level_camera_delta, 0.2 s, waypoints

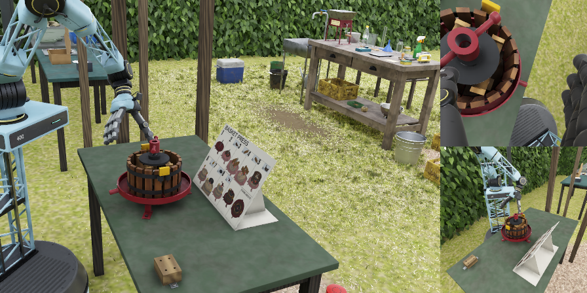R -308 639 1575, 25 79 -57, -72 -24 -65, 152, tips 0 -92 176, 30 91 178, 0 91 178, -30 91 178. Base. Camera 909, 2 38 92, 100 -6 0

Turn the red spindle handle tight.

R529500501500500500500t500499500i500500500m500500500r500500500 B500500500
